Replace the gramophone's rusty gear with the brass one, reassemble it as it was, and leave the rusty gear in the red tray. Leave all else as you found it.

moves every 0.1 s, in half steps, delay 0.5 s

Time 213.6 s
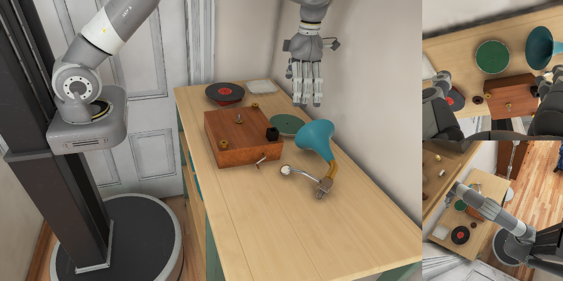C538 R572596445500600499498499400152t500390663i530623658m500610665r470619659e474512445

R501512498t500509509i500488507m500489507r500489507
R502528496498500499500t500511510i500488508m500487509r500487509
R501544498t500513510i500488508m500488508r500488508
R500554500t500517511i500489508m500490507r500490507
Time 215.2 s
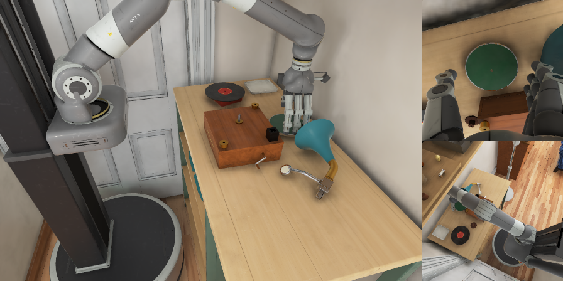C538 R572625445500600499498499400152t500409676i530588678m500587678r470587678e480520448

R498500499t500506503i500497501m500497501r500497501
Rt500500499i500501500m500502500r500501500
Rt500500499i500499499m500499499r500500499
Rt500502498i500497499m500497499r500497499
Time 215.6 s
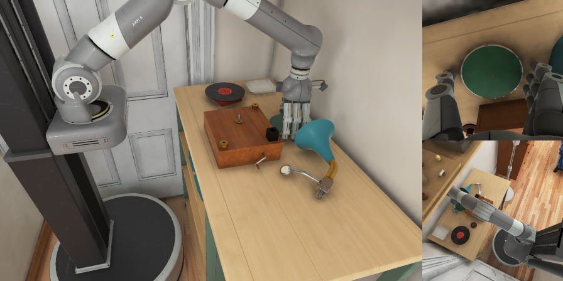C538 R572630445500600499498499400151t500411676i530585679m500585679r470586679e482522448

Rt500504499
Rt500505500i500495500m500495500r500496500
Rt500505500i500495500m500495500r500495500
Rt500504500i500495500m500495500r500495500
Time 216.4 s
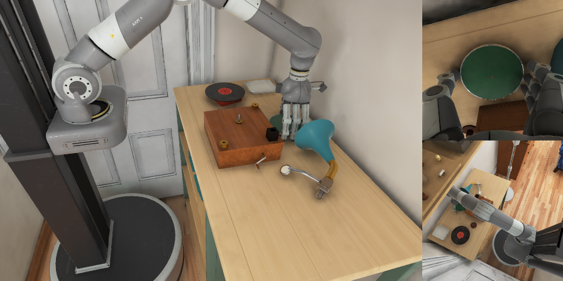C538 R572630445500600499498499400138t500417676i530579678m500579678r470579678e481521448

Rt500499500i500495500r500495500
Ri500495500r500495500
Ri500495500r500495500
Ri500501500r500495500
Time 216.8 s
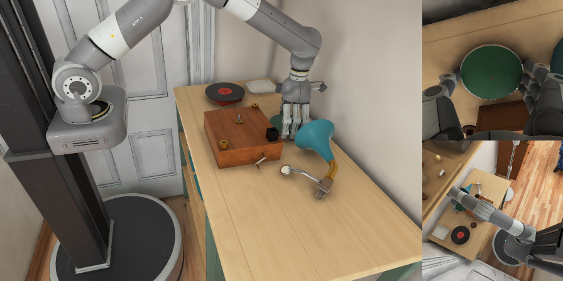C538 R572631445500600499498499400132t500420676i530573678m500575678r470574678e482521448

Rt500507501i500499500m500497500r500499500
Rt500514502i500496501m500494501r500497501
Rt500520503i500492501m500492502r500494501
Ri500491501m500492502r500491501
Rt500518502i500489501m500490502r500489501
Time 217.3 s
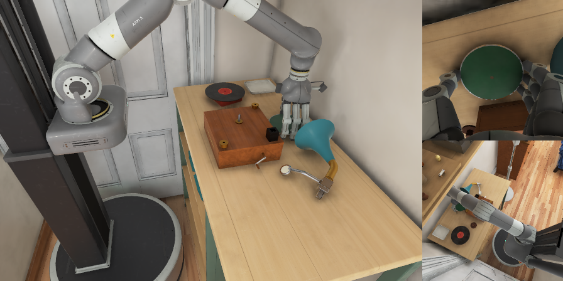C538 R572631445500600499498499400135t500418676i530569678m500576678r470568678e482521448

hold
hold
hold
hold
hold
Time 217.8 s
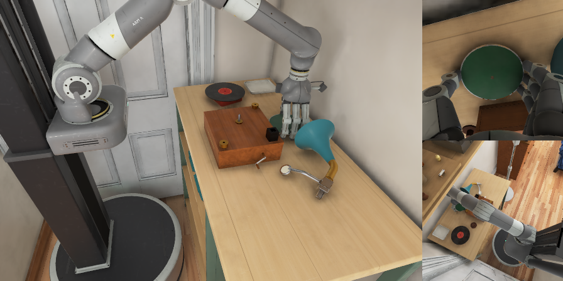C538 R572631445500600498498498400129t500423676i530568678m500575678r470568678e481521448

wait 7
R500492500
R500480500
R496460498
R491442496
R480428491500498500500
R467422485
R452426481500496500500
R436440476499492502500
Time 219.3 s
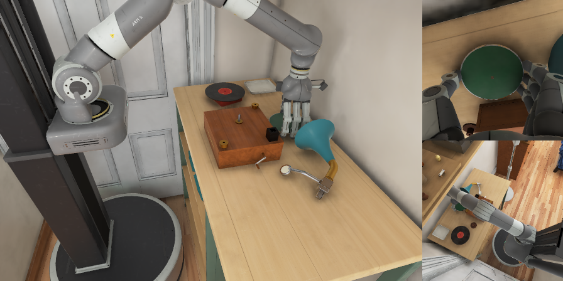C538 R572627445500600499498499400129t500423676i530568678m500575678r470568678e480520448

R427454472499492502500
R423464468499492502500
R418474468499492502500
R417482465499492502500
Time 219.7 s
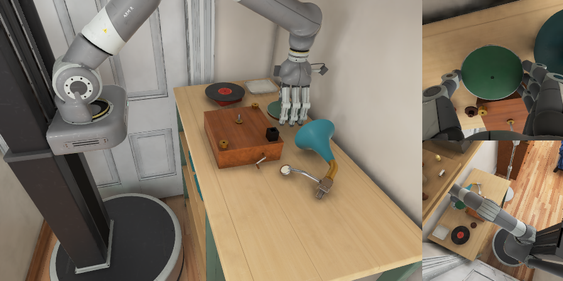C538 R565611442501600499500499400129t500423676i530568678m500575678r470568678e471509446

R417490465499492502500
R416496467499492502500
R424500470499494502500
R439500475499494502500
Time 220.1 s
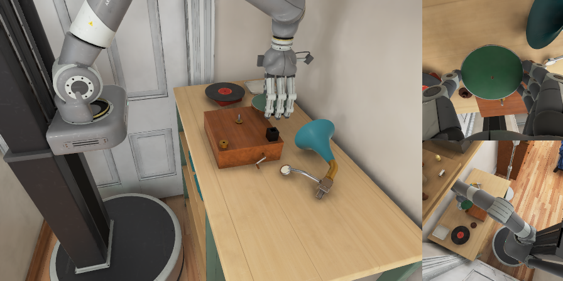C538 R548603435501600498506498400129t500423676i530568678m500575678r470568678e456496441

R465498484
R487498494
hold
hold
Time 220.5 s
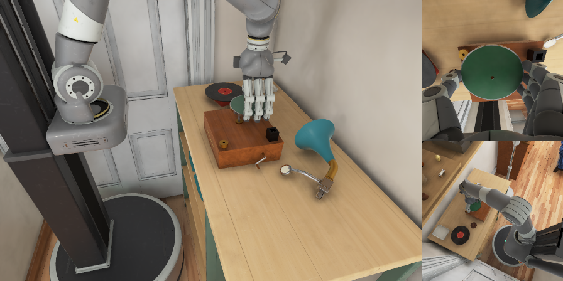C538 R530602428501600498512498401129t500423676i530568678m500575678r470568678e441488434

hold
hold
hold
R499508502
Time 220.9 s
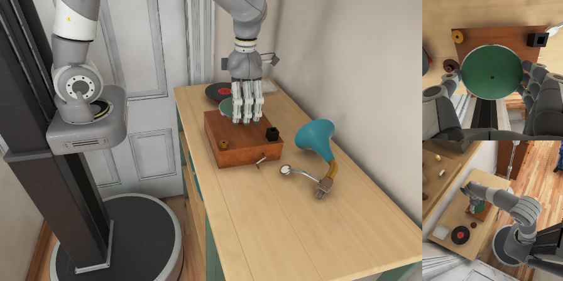C538 R525602426500600498514498401129t500423676i530568678m500575678r470568678e438486432

R498518504501500498500
R499520502
R498516499
R498518499
R500524500
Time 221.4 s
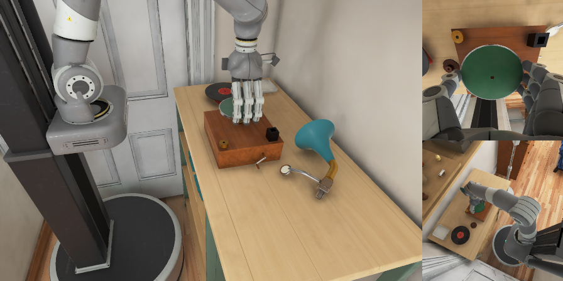C538 R525603426500600498514498401129t500423676i530568678m500575678r470568678e438486432

R500522500
R500516500
hold
R500502500
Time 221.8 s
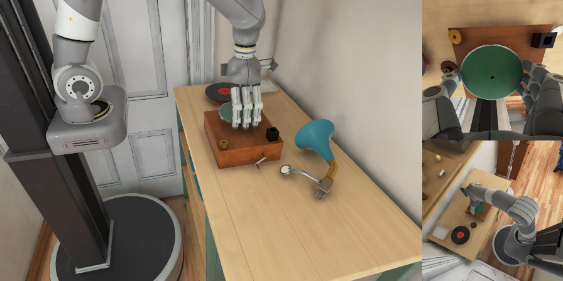C538 R525607426501600498514498401129t500423676i530568678m500575678r470568678e440487433

hold
hold
Rt500509502i500495501m500495501r500495501
Rt500500501i500500501m500500501r500500501
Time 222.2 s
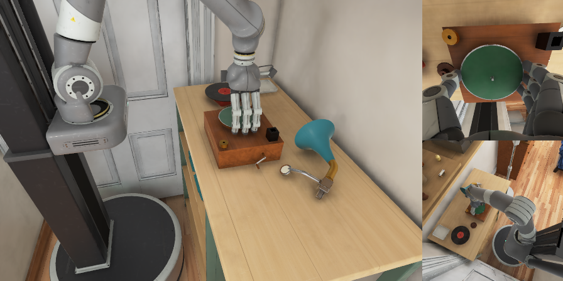C538 R525611426501600498514498401129t500423676i530568678m500575678r470568678e442488434

Rt500498500i500502500m500502500r500502500
Rt500497500i500503500m500503500r500503500
Rt500497500i500504500m500504500r500504500
Rt500493500i500510500m500508500r500511500
Rt500489500i500512501m500512499r500512501
Rt500481495i500524495m500521493r500523495
Rt500477489i500527489m500525486r500526489
Rt500483490i500523488r500523488
Rt500487491m500510493
Rt500493495
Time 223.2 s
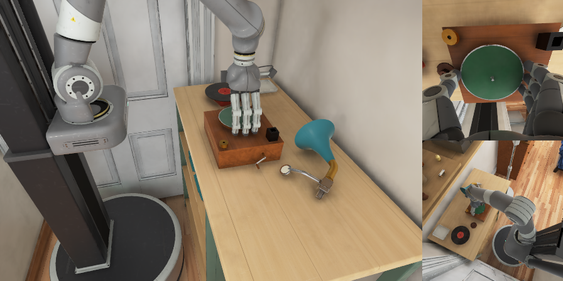C538 R525611427501600498514498401147t500414676i530579679m500585678r470580679e442488434

hold
hold
Rt500499500
hold
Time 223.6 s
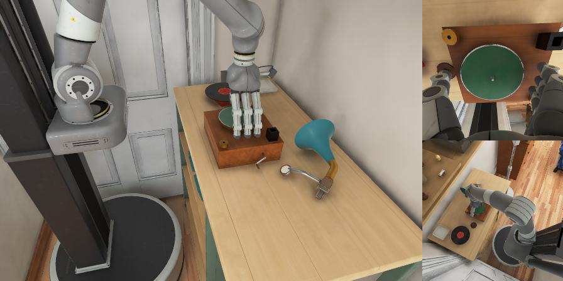C538 R525611427501600498514498401152t500394667i530606668m500608666r470606668e442488434

hold
hold
R500486500
R500460500
R497450507500498500500
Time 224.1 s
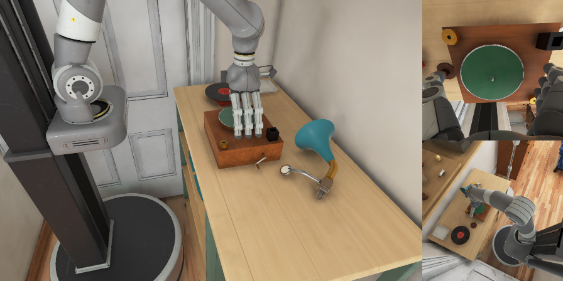C538 R525611427501600498514498401152t500390664i530608667m500608666r470608666e442488434

R495460522500496500500
R496478549500494500500
R493494576499490502500
R488502595499486502500
R487504604500484500500
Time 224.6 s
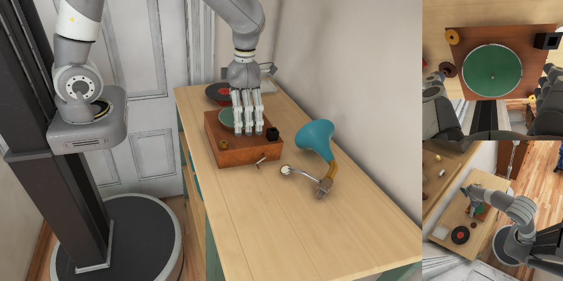C538 R525604427501600498514498401152t500390664i530608667m500608666r470608666e438486432

R486504605500484500500
R487506608500484500500
R489512609502484501500
R486518605502484501500
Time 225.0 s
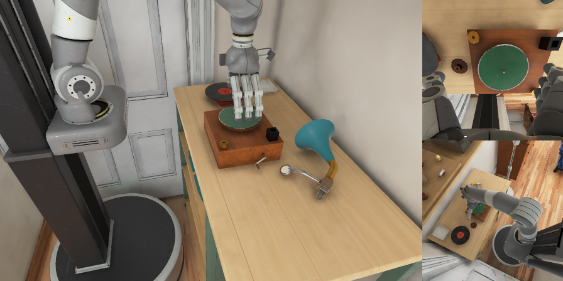C538 R523602439501600498520498402152t500390664i530608667m500608666r470608666e436486435

R488526600500484500500
R487538597500484500500
R488546595503486499500
R488548591503486499500
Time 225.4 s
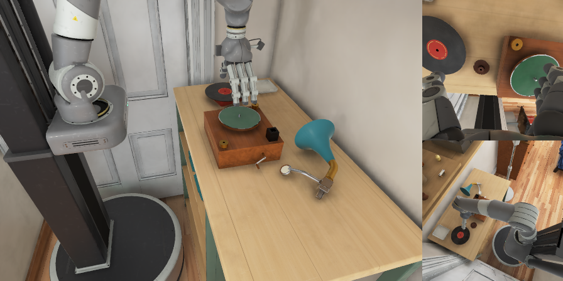C538 R520604466501600498533498406152t500390664i530608667m500608666r470608666e437487442

R490542577503488499500
R494534552501492498500
R497520527
R500506509
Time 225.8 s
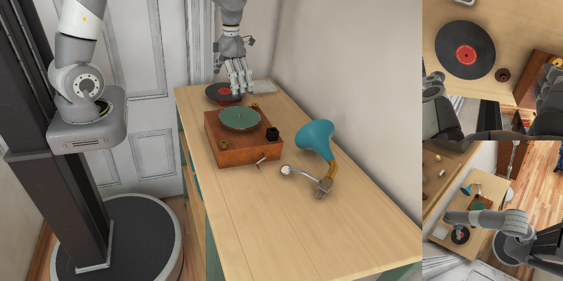C538 R518611488501600497544497410152t500390664i530608667m500608666r470608666e441492452

R502500501502500501500
hold
hold
R498500499
